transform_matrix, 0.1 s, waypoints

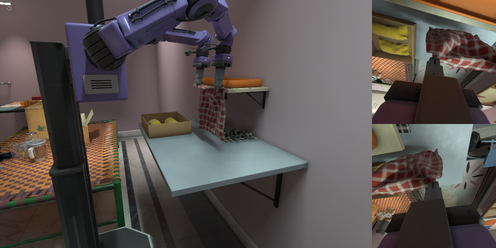R 522 -120 1133, -14 0 -99, 1 -100 0, 3. L 521 81 1133, -14 0 -99, 0 -100 0, 3. Base. Camera 57 -903 1191, 36 90 -26, 93 -37 -1
right matrix: 0.990 0.006 -0.139 0.522 0.007 -1.000 0.000 -0.120 -0.139 -0.001 -0.990 1.133; gripper: 0.003
left matrix: 0.990 0.005 -0.142 0.521 0.005 -1.000 -0.001 0.081 -0.142 0.000 -0.990 1.133; gripper: 0.003
base: 0.000 0.000 0.000

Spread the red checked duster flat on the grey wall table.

right matrix: 0.990 0.007 -0.139 0.527 0.007 -1.000 0.000 -0.120 -0.139 -0.001 -0.990 1.133; gripper: 0.001
left matrix: 0.990 0.005 -0.142 0.527 0.004 -1.000 -0.006 0.081 -0.142 0.005 -0.990 1.131; gripper: 0.002
